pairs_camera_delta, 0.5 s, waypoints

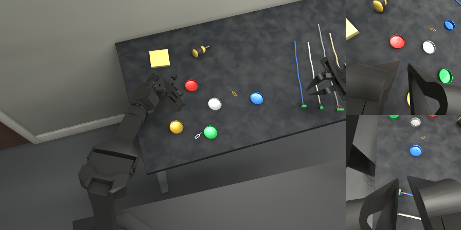R 469 -82 992, -56 39 73, -39 -90 18, 16. L 19 -75 1019, 45 0 90, 65 69 -32, 16. Camera 1804, -1 -39 -92

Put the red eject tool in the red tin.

done
